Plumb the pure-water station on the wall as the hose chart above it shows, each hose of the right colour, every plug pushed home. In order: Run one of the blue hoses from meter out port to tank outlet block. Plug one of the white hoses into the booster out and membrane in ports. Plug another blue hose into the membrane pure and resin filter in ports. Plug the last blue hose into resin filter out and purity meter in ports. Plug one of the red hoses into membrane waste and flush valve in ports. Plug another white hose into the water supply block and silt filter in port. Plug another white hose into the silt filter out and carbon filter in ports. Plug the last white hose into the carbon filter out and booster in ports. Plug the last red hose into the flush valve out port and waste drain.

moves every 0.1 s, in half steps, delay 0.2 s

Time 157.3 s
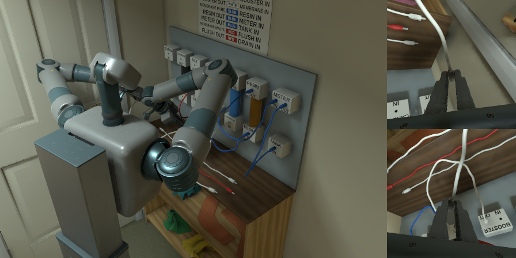C531 R485705595554578530484475595014e520618544 L417701670508570571410474535014e329640607

R479490647514458500500 L570502578502540511500e545484525
R492502653514456500500 L588514584502542511500e563480535
R498506654514456500500 L599522586502542511500e579482541
R500508650513456498500 L601524585502542511500e590484544
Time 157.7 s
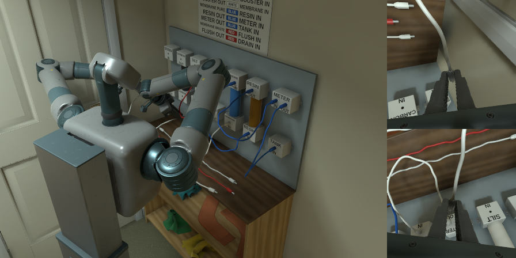C531 R480703619546576546464469588014e516621546 L426700682518571568422468554014e334637610

R503510644513460498500 L598526582504538509500e595492543
R513512623512466500500 L590524573503532508500e592494538
R523514597510476501500 L580522560503522505500e586496533
R528510565 L559514543501514502500e572500527
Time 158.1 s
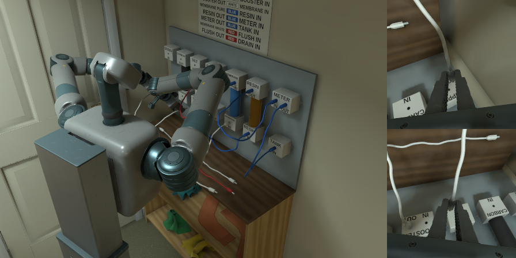C531 R480704642535572559445464576014e516628548 L441705696528572564437464569014e348635616

R527508537 L541508526
R518502517 L522502512
R509500503500498500500
hold
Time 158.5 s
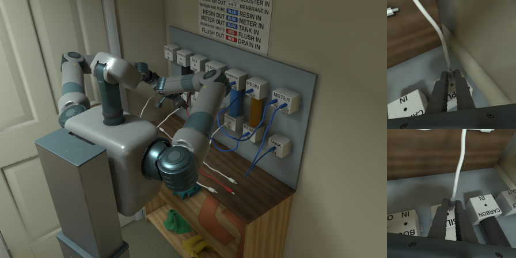C531 R484706651531571563441462571014e517631549 L449707702531572562442463572014e356635619

hold
hold
hold
R501498497
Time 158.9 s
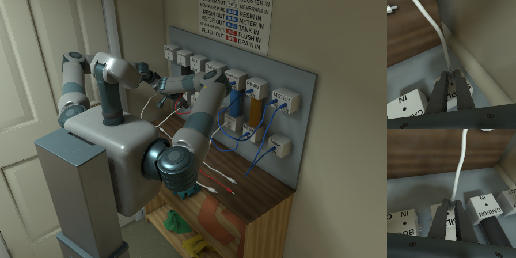C531 R484706651531571563441462571014e518632548 L449707702532572562442463572014e357635620

hold
L501496494
hold
L501496494
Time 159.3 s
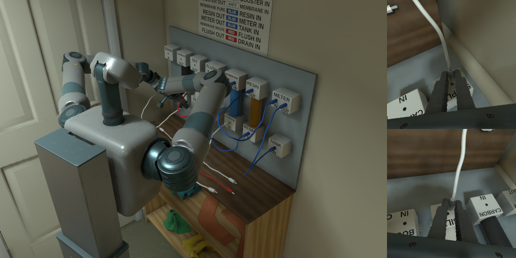C531 R484706651531571563441462571014e518632549 L449707702532572562442463572014e357635620

hold
hold
hold
hold
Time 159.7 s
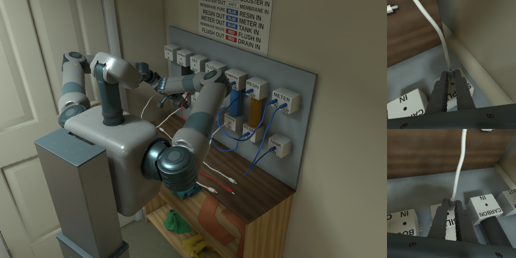C531 R484706651531571563441462571014e518632549 L450707702531572562442463572014e357635620

hold
hold
hold
hold
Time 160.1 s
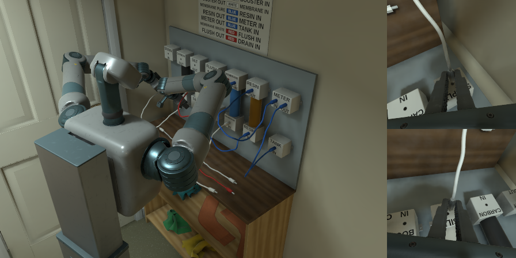C531 R484706651531571563441462571014e518632549 L449707702532572562442463572014e357635620

L506500498
L510502501503500501500
L515500505
L517498508
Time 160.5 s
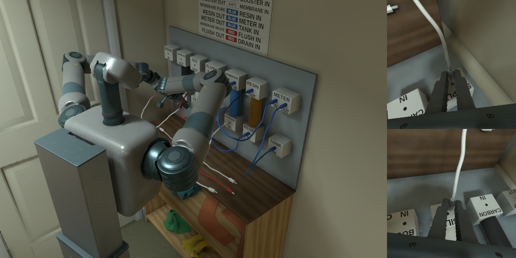C531 R484706651531571563441462571014e518632549 L450708702531572562442463572014e358635620

L518496510
L519496511
L518498510
L515498509
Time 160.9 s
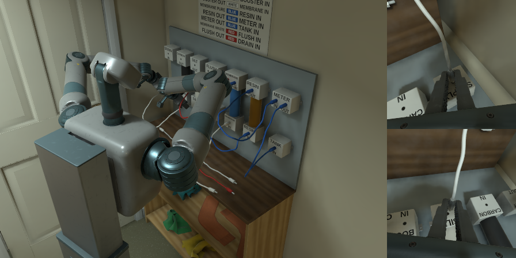C531 R484706651531571563441462571014e518632549 L453708704531571563442462572014e361635621

L514498507
hold
L507498503
hold
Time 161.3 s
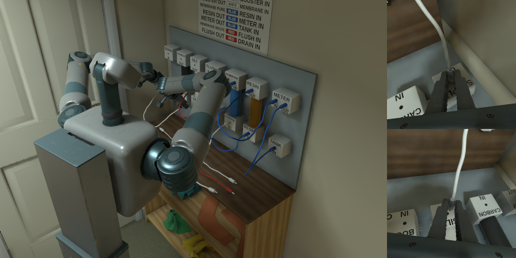C531 R484706651531571563441462571014e518632549 L454708705531572563442462572014e363635621

hold
hold
L512496504
L519494507502502499500
L524494508
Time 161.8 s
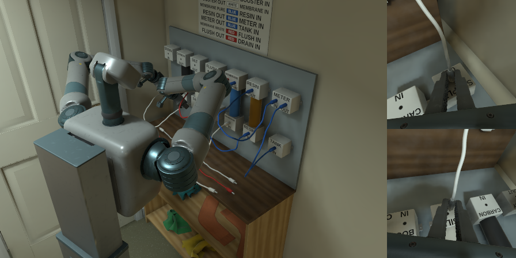C531 R484706651531571563441462571014e518632549 L454708705531572563442462572014e363635621

L527492509
L527492509
L524492508502502499500
L512496504
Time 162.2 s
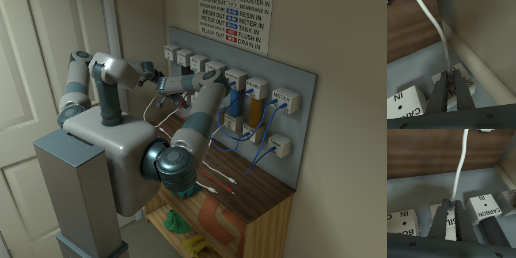C531 R483706651531571563441462571014e518632549 L455708706530572562442462572014e366634622

L499498498500500500500
L496498498
L496500498
hold
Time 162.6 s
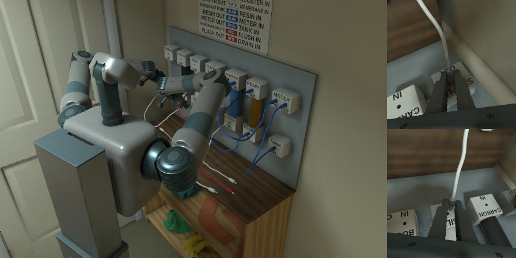C531 R484706651531571563441462571014e518632548 L455708706529573562442462572014e366634622

hold
L502498499
L503498498499500498510
hold
